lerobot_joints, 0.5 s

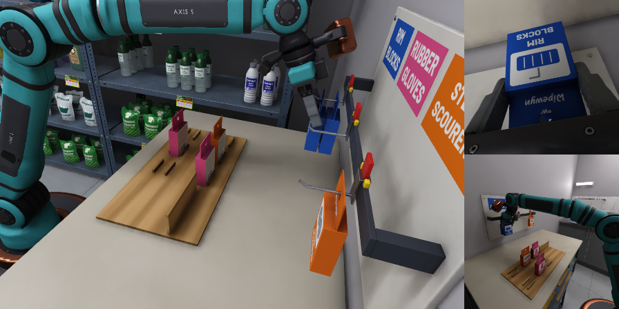R joints 14 19 66 -5 67 11, 920 -227 222, 42 -19 -89, 40 91 -1, 71. Camera 643 -777 481, 14 82 -55, 99 -12 6
{"j1.pos": 13.5, "j2.pos": 19.4, "j3.pos": 66.0, "j4.pos": -5.5, "j5.pos": 67.3, "j6.pos": 11.1, "grip.pos": 64}

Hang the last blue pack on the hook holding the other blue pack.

{"j1.pos": 13.6, "j2.pos": 19.5, "j3.pos": 65.8, "j4.pos": -5.4, "j5.pos": 67.4, "j6.pos": 11.1, "grip.pos": 80}
